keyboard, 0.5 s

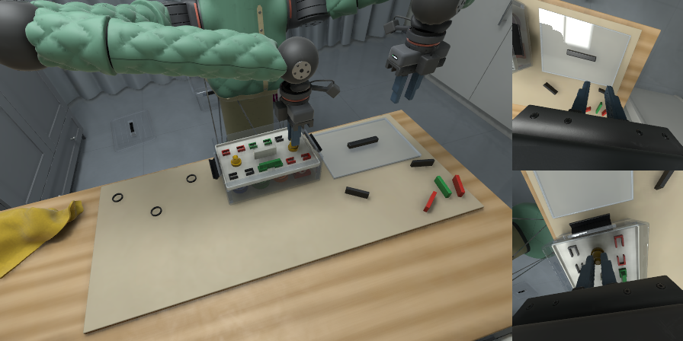R 60 484 538, 0 100 0, 28 0 -96, 13. L 322 405 580, 0 100 0, 96 1 27, 28. Camera 587, -6 74 67, 100 8 0

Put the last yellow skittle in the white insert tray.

R> f8 x4
